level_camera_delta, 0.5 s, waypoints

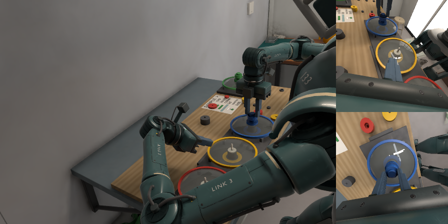R 251 516 877, 1 100 1, 73 0 -69, 29. L 69 519 721, 77 55 34, 40 0 -91, 0. Base. Camera 1478, -6 48 88, 99 12 0

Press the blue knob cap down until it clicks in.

R500489500499500501500 L500500500500502500500 B500500500
